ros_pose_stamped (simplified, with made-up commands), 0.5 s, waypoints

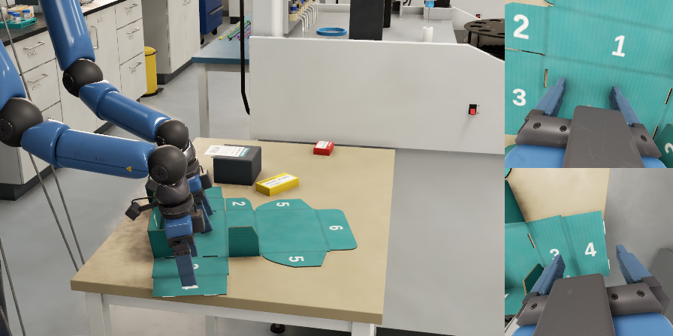R 559 -235 52, 12 9 -99, 26 -96 -5, 94. L 514 45 18, 30 8 -95, 25 -97 0, 80. Base. Camera 949 -1414 746, -20 91 -37, 98 21 -1
right_pose: {position: {x: 0.5595, y: -0.2347, z: 0.0525}, orientation: {x: -0.989, y: -0.130, z: -0.067, w: 0.036}}
right_gripper: {position: 0.0940}
left_pose: {position: {x: 0.5138, y: 0.0452, z: 0.0184}, orientation: {x: -0.979, y: -0.126, z: -0.156, w: 0.019}}
left_gripper: {position: 0.0795}
base: {forward: 0.0000, left: 0.0000, turn_left: 0.000}

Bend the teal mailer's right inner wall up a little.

right_pose: {position: {x: 0.5601, y: -0.2308, z: 0.0319}, orientation: {x: -0.989, y: -0.129, z: -0.067, w: 0.034}}
left_pose: {position: {x: 0.5129, y: 0.0472, z: 0.0093}, orientation: {x: -0.980, y: -0.125, z: -0.154, w: 0.018}}
left_gripper: {position: 0.0798}
base: {forward: 0.0001, left: -0.0004, turn_left: -0.001}
